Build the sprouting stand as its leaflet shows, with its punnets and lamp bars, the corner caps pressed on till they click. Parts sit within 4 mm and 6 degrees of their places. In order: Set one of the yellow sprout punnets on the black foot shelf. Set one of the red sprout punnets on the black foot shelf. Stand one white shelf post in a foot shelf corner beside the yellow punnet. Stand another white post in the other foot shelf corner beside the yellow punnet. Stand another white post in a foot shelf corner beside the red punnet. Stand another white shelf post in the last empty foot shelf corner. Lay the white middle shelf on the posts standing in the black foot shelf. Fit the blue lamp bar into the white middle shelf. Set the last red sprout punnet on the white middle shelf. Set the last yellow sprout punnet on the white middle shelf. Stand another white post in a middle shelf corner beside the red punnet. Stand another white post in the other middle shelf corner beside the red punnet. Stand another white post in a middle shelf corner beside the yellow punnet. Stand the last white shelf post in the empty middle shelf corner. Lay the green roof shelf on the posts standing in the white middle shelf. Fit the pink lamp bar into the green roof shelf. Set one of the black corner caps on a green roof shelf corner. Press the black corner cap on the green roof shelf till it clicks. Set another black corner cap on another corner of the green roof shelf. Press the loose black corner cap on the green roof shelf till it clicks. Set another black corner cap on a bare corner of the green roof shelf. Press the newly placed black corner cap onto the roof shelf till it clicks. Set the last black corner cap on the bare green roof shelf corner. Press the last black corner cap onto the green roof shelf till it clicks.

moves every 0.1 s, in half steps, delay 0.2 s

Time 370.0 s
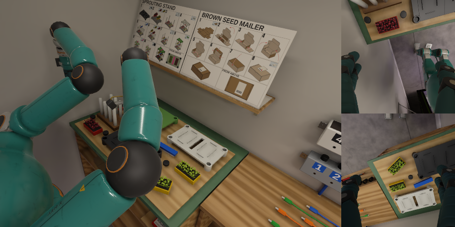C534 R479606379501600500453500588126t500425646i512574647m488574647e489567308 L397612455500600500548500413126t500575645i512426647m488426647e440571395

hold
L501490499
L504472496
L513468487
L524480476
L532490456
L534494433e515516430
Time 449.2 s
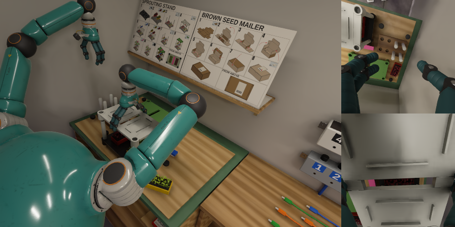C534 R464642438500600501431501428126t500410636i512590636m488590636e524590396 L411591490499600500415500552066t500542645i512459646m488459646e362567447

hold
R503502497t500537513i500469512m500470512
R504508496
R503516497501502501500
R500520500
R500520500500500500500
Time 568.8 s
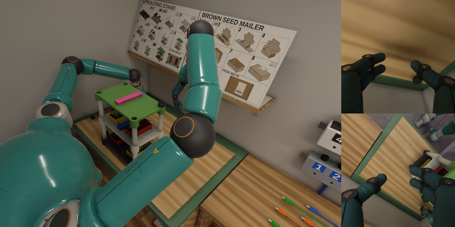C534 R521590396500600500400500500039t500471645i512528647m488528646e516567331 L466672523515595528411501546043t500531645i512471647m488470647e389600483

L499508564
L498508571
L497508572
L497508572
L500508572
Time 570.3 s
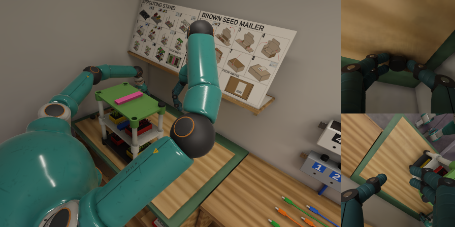C534 R521590396500600500400500500039t500471645i512528647m488528646e516567331 L464682559515595528411501546027t500522645i512478647m488478647e409612486

Lt500501500i500501500m500502500
Lt500492497i500506498m500506498
L500500500t500484493i500512495m500512495
L500490497t500477490i500517494m500516494
L500478489t500479491i500516494
L500480469
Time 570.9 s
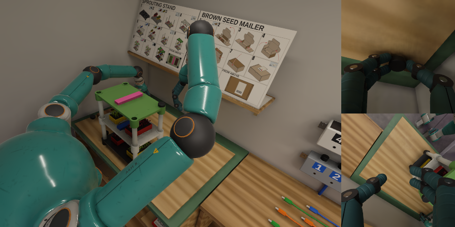C534 R521590396500600500400500500039t500471645i512528647m488528646e516567331 L464682559515595528411501546022t500520645i512481646m488481646e409611486

L499490452i500516494m500516494
L501494442
L499496438
L499496438
L501496439
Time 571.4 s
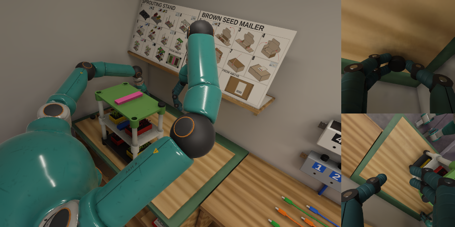C534 R521590396500600500400500500039t500471645i512528647m488528646e516567331 L464678548515595528411501546021t500519645i512481646m488481646e399605485

L501496439
L501496439e474486495
L501494439e477486495
L499490443500500500500e477488495
L499470460
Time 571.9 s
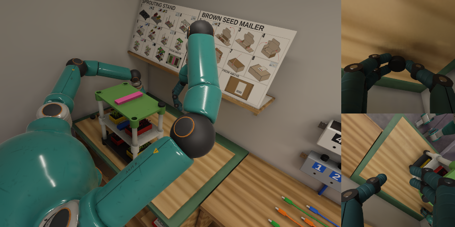C534 R521590396500600500400500500039t500471645i512528647m488528646e516567331 L465677531515595528411501546021t500519645i512481646m488481646e391602484

L500446480
L501418490
L500400492
L500394486
L501394479
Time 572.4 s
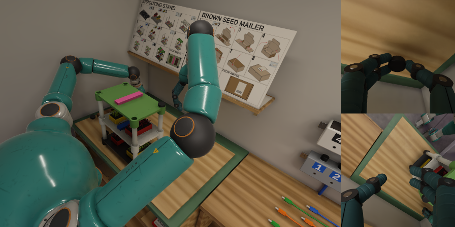C534 R521590396500600500400500500039t500471645i512528647m488528646e516567331 L465663523516595528411501546021t500519645i512481646m488481646e386598483

L502396472
L501400465
L502402455e507476493
L503406445e511470491
L503412436501500501500
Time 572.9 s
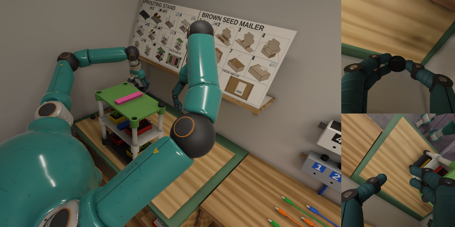C534 R521590396500600500400500500039t500471645i512528647m488528646e516567331 L465635516516595528411502546021t500519645i512481646m488481646e386593481

L505420429
L505430421
L504436415
L504444409
L504454412
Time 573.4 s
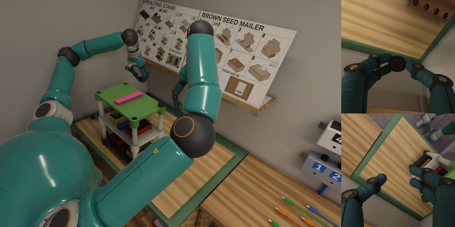C534 R521590396500600500400500500039t500471645i512528647m488528646e516567331 L467613496516595528411501546021t500519645i512481646m488481646e390586479

L503472445
L501492482
hold
hold
hold
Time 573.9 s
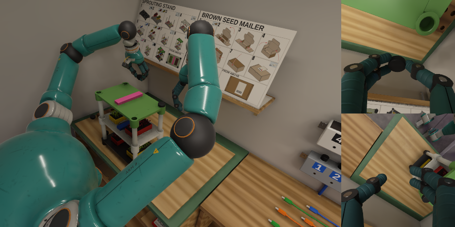C534 R521590396500600500400500500039t500471645i512528647m488528646e516567331 L468605482516595528411501546021t500519645i512481646m488481646e394583478

hold
L502486458e508482491
L506472414e521468484
L506470394e531464480
L506476394e534466480
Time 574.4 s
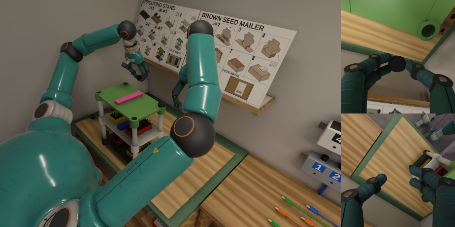C534 R521590396500600500400500500039t500471645i512528647m488528646e516567331 L469602473516595527411501546021t500519645i512481646m488481646e396579476

L506482394e536464477
L506486394e541462473
L506488394e542460468
L506488394e542458463
L506488394e546460458
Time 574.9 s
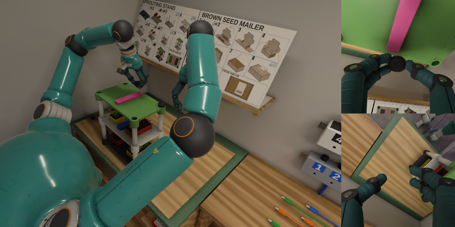C534 R521590396500600500400500500039t500471645i512528647m488528646e515567331 L471597444516595528411501546021t500519645i512481646m488481646e407569469

L507488392499500499500e559470457
L507488392e560470452
L506494397e553468445
L506512411e542474451
L505532429e542492468
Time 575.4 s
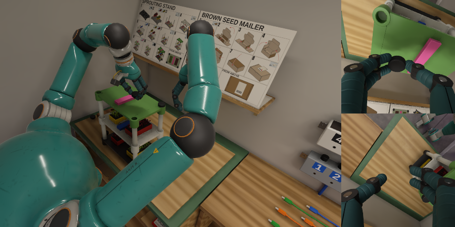C534 R521590396500600500400500500039t500471645i512528647m488528646e515567331 L473594415516595527411502546021t500519645i512481646m488481646e421559456

L502542458e539510491
L501546482
L500530497
L500510500
hold
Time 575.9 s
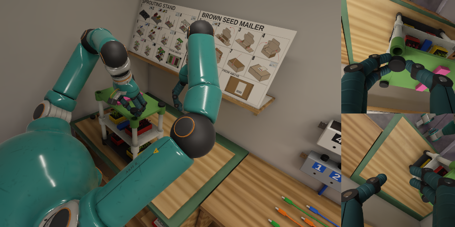C534 R521590396500600500400500500039t500471645i512528647m488528646e516567331 L474603404516595527411502546021t500519645i512481646m488481646e429560452

hold
L500504500497500503500
L499508499496500504500
L499514499
L499520499
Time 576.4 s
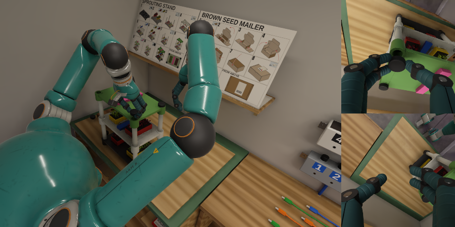C534 R521590396500600500400500500039t500471645i512528647m488528646e516567330 L473604404515596525411501546021t500519645i512481646m488481646e430561453

L500522500
L500522500
L500514500
L500512500499500501500
hold
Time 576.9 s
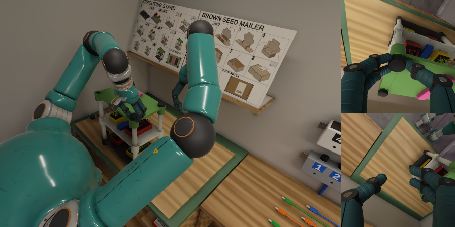C534 R521590396500600500400500500039t500471645i512528647m488528646e516567330 L473608404515596525411502546020t500519645i512482645m488481646e430562454

hold
L500506503t500490496i500508498m500508497
L501502501t500501500i500501500m500501500
L501502501t500502500i500499500m500499500
L500500500t500502500i500497500m500497500
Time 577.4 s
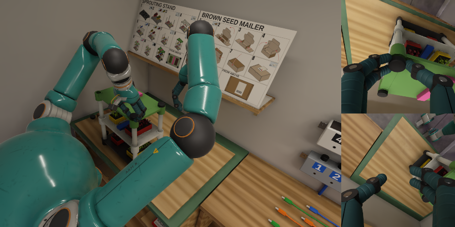C534 R521590396500600500400500500039t500471645i512528647m488528646e516567330 L473608404515596524411502546022t500521645i512481646m488481646e430562454

Lt500502500i500497500m500497500
hold
hold
L500498500t500501500m500498500
L500486500t500502500i500499500
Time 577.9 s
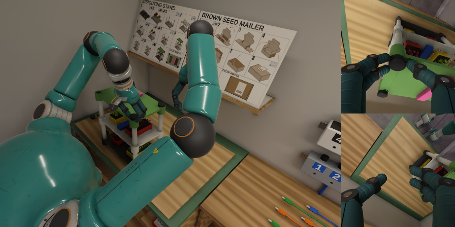C534 R521590396500600500400500500039t500471645i512528647m488528646e516567330 L473608404514596525411501546028t500523645i512478646m488478646e430562454

L500474500i500498500m500498500
L501480501490500504500
L503492503480500512500i500499500
L503500506476500513500i500499500
L503502503476500513500i500499500
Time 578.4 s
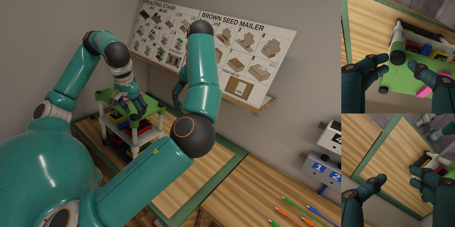C534 R521590396500600500400500500039t500471645i512528647m488528646e516567330 L473604404511598518411501546032t500525645i512476646m488476646e430563455

L501500501476500513500i500499500
L501498501478500512500i500500501
L500498503486500509500
hold
hold
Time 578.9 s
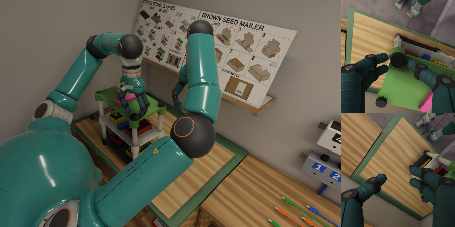C534 R521590396500600500400500500039t500471645i512528647m488528646e516567330 L474604404500600498411501546032t500525645i512475647m488476646e430568461

Lt500497500i500504500m500503500
Lt500491500i500505500m500509500
Lt500494501i500505500m500504501
Lt500496500i500505500m500504500
Lt500497500i500505500m500504500
Lt500496499i500503499m500503499
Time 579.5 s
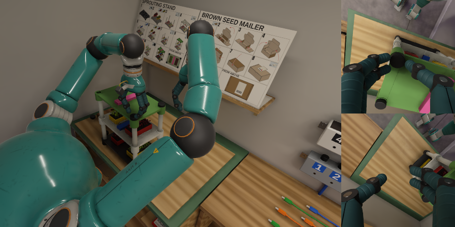C534 R521590396500600500400500500039t500471645i512528647m488528646e516567330 L474604404500600498411501546021t500519646i512480647m488481647e430568460

Lt500490496i500507497m500508497
Lt500498499i500503499m500502499
L500502500t500493497i500507498m500506498
L500510500t500502501i500499501m500499501e496498501
L500518500t500495498i500503499m500504499e496502504
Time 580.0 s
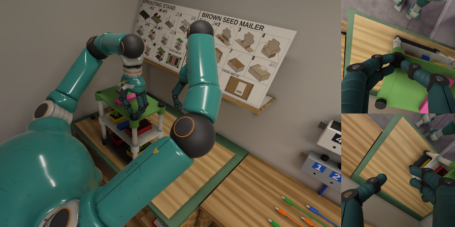C534 R521590396500600500400500500039t500471645i512528647m488528646e516567330 L474604404500600498411501546008t500512643i512487645m488487645e430568461

L500520500t500505503i500496502m500496502e497506506
L501524501t500505503m500496502
L501528501t500504502i500497502m500497502
L501530501t500500501i500500501m500500501
L500532503t500497500i500502500m500502500
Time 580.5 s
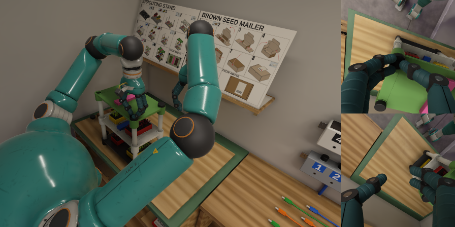C534 R521590396500600500400500500039t500471645i512528647m488528646e516567331 L474606404501600498411502546005t500511643i512489645m488488644e429568461

L501528504
L501514504i500503500m500503500
L503500503
L501494501t500502501i500498501m500499501
L500490500t500511502i500490502m500490502
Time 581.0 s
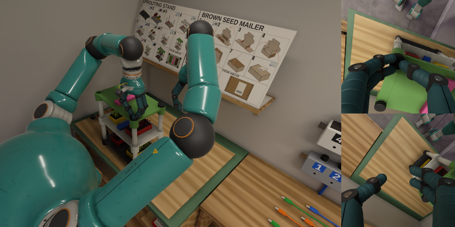C534 R521590396500600500400500500039t500471645i512528647m488528646e516567331 L474606404501600498411501546003t500509643i512490645m488489644e430569461

Lt500517502i500485502m500485502
L499500499t500515502
L500504500i500492501
L500506500i500496500
L500510500
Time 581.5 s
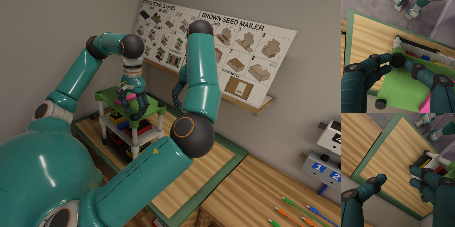C534 R521590396500600500400500500039t500471645i512528647m488528646e515567331 L474605404500600498411501546029t500524645i512478647m488477646e430568460

L500516500t500496500i500505500m500504500
L500516500t500495500i500505500m500505500
L500514500t500495500i500505500
L500508500t500495500i500505500m500505500
Lt500499500i500505500m500500501
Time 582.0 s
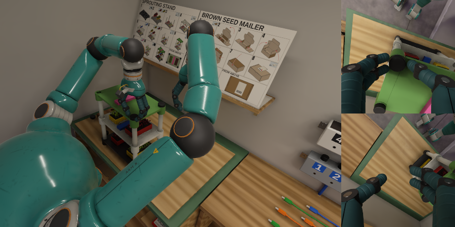C534 R521590396500600500400500500039t500471645i512528647m488528646e515567331 L474608404500600498411501546026t500522646i512479647m488479647e430570461

Li500505500m500500499
Lt500495499i500503499m500504499
Lt500487496i500508497m500510497
Lt500479491i500514494m500516494
L500498500t500478490i500516493m500517493
L500494500m500518494
Lt500485494i500511496m500514496
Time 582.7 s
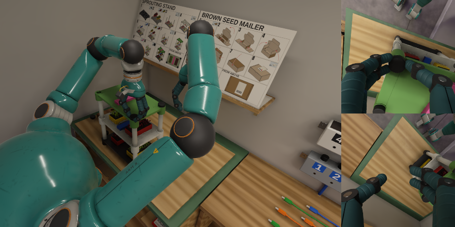C534 R521590396500600500400500500039t500471645i512528647m488528646e516567331 L474608404500600498411501546020t500519645i512483646m488480646e430570461

L500496500m500513496
hold
hold
L500504500t500489496i500508497m500510497
L500506500t500496499i500503499m500503499
L500506500t500501500i500499500m500499500
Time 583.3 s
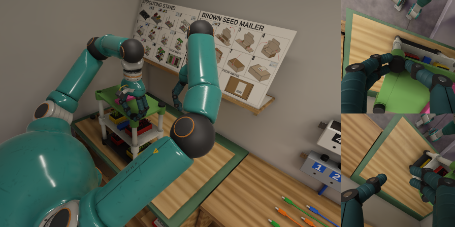C534 R521590396500600500400500500039t500471645i512528647m488528646e515567331 L474608404500600498411501546020t500519645i512483646m488480646e430570461

L500502500t500502500i500498500m500498500
Lt500503500i500497500m500497500
L500498500t500504500i500496500m500496500
L501482501500502500500t500508500i500490500m500492500e494490494
L503464503500506500500t500505500i500494500m500496500
L510458507500512500500t500506500i500492500m500495500
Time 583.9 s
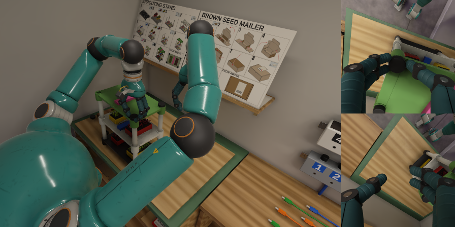C534 R521590396500600500400500500039t500471645i512528647m488528646e516567331 L474608404500600498411501546028t500523645i512479646m488476647e430569461

L517460514500522500500
L523456519503528500500t500503500
L524454521503530500500
L520462514503526500500
L513474510503520500500
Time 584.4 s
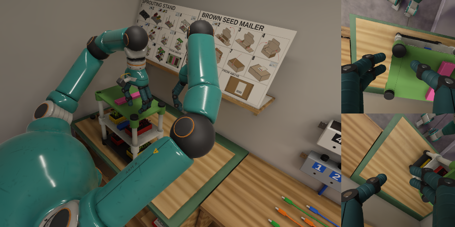C534 R521590396500600500400500500039t500471645i512528647m488528646e515567331 L478596408500600499421501561043t500530645i512470647m488471647e433568458

L507486507
hold
L500500500500500500500
hold
B500500501
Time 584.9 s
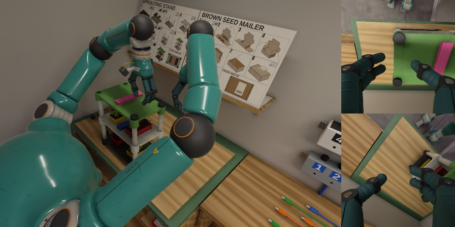C534 R521590396500600500400500500039t500471645i512528647m488528646e515567331 L480591410500600500429500570043t500531645i512470647m488470647e434567457

B501496510
B502490526
B503483543
B504478555
B505475563
B505475563
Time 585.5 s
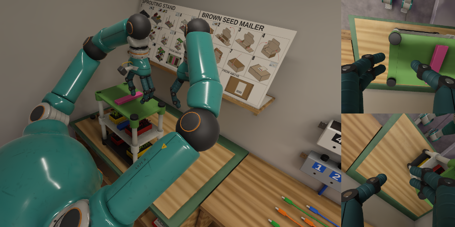C534 R519590404500600500401500489039t500471645i512528647m488528646e521567338 L476591413500600500421500561043t500531645i512470647m488470647e425567454

B505477557
B504482545
B502489529
B501495513
B500495512
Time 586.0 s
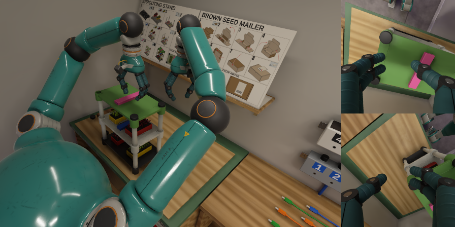C534 R514590415500600500405500470039t500471645i512528647m488528646e528567351 L471592416500600500411500545043t500531645i512470647m488470647e412567447

B498490526
B498482544
B498476557
B497474564
B497474563
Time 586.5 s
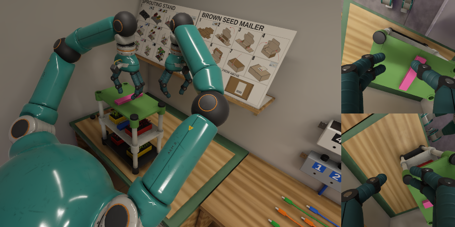C534 R508590420500600500409500459039t500471645i512528647m488528646e530567359 L464591416500600500406500534043t500531645i512470647m488470647e404567440

B498477556
B499483543
B499490526
hold
hold
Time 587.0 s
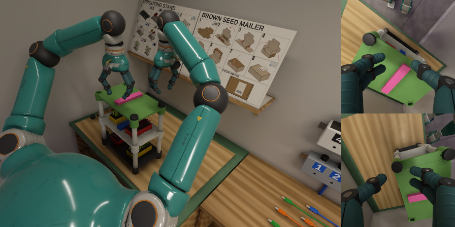C534 R498590427500600500418500443039t500471645i512528647m488528646e531567370 L457591415500600500401500516043t500531645i512470647m488470647e392567427

hold
hold
hold
hold
hold
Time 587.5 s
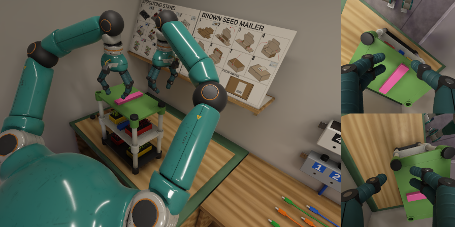C534 R498590427500600500418500443039t500471645i512528647m488528646e531567370 L456591415500600500401500517043t500531645i512470647m488470647e392567427

L494502509500508500500
L488504519500520500500
L482506530500528500500
L478506537500534500500e476512507
L477506539497538500500e469506503
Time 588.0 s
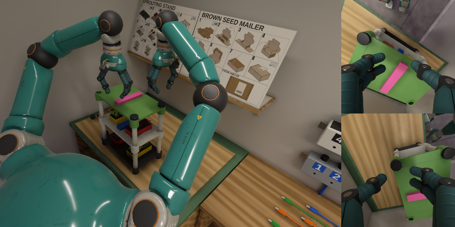C534 R498590427500600500418500443039t500471645i512528647m488528646e531567370 L454592418500600500404500529043t500531645i512470647m488470647e390570429

L475506537499538499500e470506502
L475508537500538500500e472508503
L477508539500538500500e475506500
L477506539500538500500e475504500
L475508537500538500500e476506502
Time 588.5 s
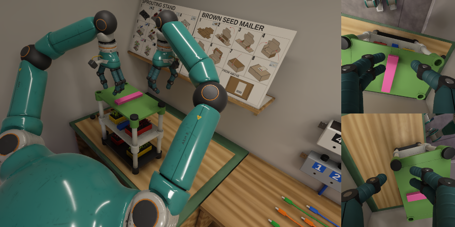C534 R498590427500600500418500443039t500471645i512528647m488528646e531567370 L447594429500600500420501560043t500531645i512470647m488470647e382571429

L475506537500538500500e477506500
L477508539500538500500e479506499
L477508539500538500500e482506499
L477506539500540500500e480506500
L475506537500540500500e483506500
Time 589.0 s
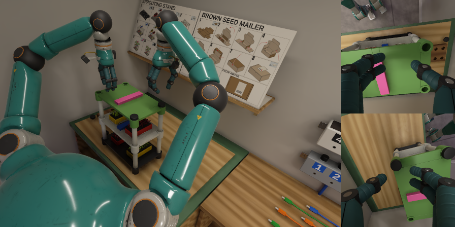C534 R498590427500600500418500443039t500471645i512528647m488528646e531567370 L440596439501600499446501584043t500531645i512470647m488470647e376573429

L477506539500538500500e482506499
L477508539500538500500e484506499
L477506539500538500500e484506499
L475508537500538500500e486506500
L475508537500538500500e489506500
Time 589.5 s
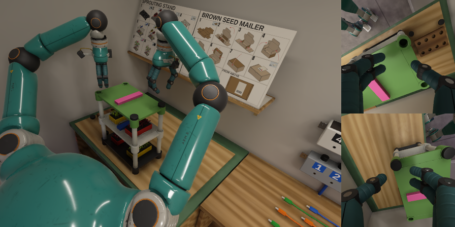C534 R498590427500600500418500443039t500471645i512528647m488528646e531567370 L434598449501600499479501598043t500531645i512470647m488470647e372575429

L477508539500538500500e489506500
L477508539500540500500e490508502
L477506539500538500500e492506500
L477512539500538500500e490510502
L478526534501536499500e485516504
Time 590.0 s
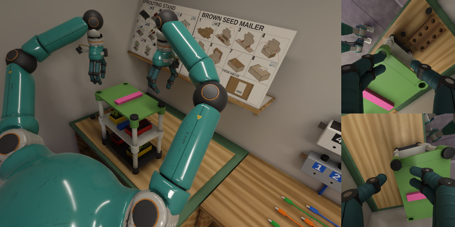C534 R498590427500600500418500443039t500471645i512528647m488528646e531567370 L427600459501600499515501599043t500531645i512470647m488470647e369577429

L481546531501532499500e479524507
L485568524500524500500e473532507
L490586516500516500500e470534507
L496592507e470534505
L499590501e473530502
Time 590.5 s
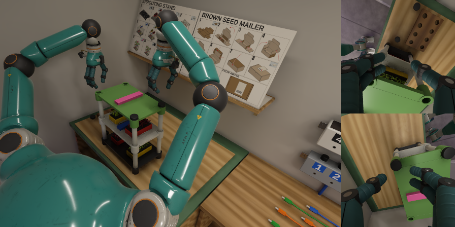C534 R498590427500600500418500443039t500471645i512528647m488528646e531567370 L422615467501600499540500592043t500531645i512470647m488470647e363584431

L499592499e477530503
L500590500e480528503
L500590500e485526504
L500590500e487526504
L501590499e490524504
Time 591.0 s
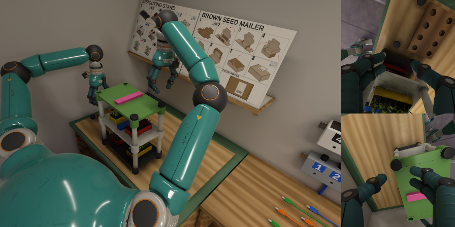C534 R498590427500600500418500443039t500471645i512528647m488528646e531567370 L422640467501600500540500592043t500531645i512470647m488470647e357591432

L500590500
L500588500
L499588499499500499500
L500576500
L500558500
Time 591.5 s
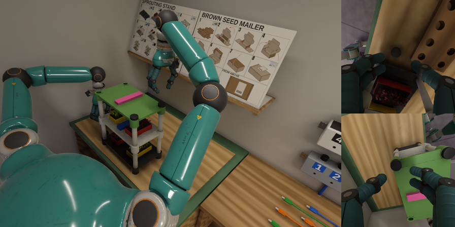C534 R498590427500600500418500443039t500471645i512528647m488528646e531567370 L422664467501600499540500592043t500531645i512470647m488470647e356599434

L501530499
L501510499
L500500500
hold
L501502499
L507520493501500501500
